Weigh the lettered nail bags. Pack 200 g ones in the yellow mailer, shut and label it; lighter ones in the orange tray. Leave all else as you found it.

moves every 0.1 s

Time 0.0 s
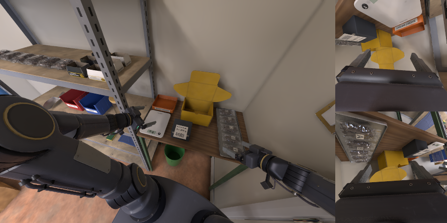C546 R582627315469559575405488471110e583534222 L475620359561547563439477576110e443532272 E524547

R500500499500500500460 L500500499500500500460
R495503500497497498460 L505505501499501501460
R488507502492491495460 L514513505497504503460
R484511502488486491500 L524523510495508508460
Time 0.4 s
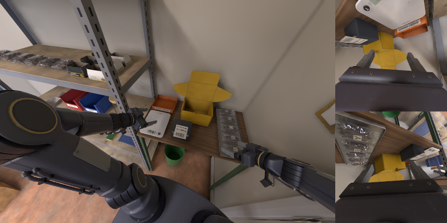C546 R579629316466565568407490464092e583534224 L479624361562551559443477579081e441533275 E524547

R486514499485484487467 L532532513496513514460
R491514494483484484500 L534534512498516520460
R498512489482484482500 L530531509501518523466
R504508485483486482500 L522523506504518523500
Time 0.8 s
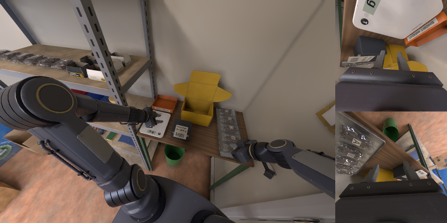C546 R576635313472586541417499444066e580533230 L492637365557569544472466590028e437537292 E524547

R507506482483487481500 L517518503506519523500
R510504480483487480500 L512512500508520523500
R513502479483487479500 L507507496508520522500
R515499477482488479500 L502503492508520522500
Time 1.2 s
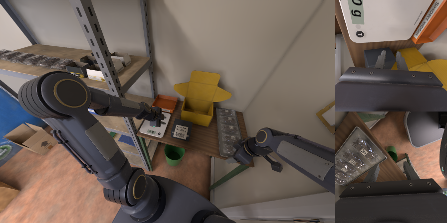C546 R581636305494599514430506429066e575532234 L497642365543582538512454588028e442537298 E524547

R516497476482490479500e479497513 L499499489509521521500
R516496476482490480500 L496495486509522520500
R516494476481490480500 L493491482509523520500
R514493478482492482500 L492488478509523520500
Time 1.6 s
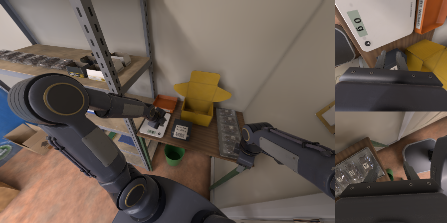C546 R588634295523597489443504418066e567531239 L495640359530588537552452571028e445534292 E524547

R511493481485493485500 L491485475509524519500
R507495487490495490500 L490482472509524518500
L490480469508524517500
L490477465508525516500
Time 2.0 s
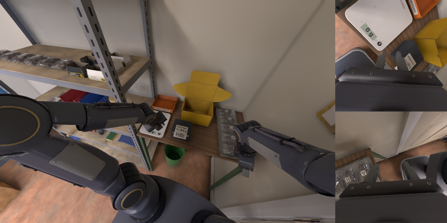C546 R590633291535591479448500415066e561531242 L491632347521590539583463541028e434536280 E524547

L490477463508526514500
L491476459508526513500
L493474455508527513500
R500499499 L495474454507527512500
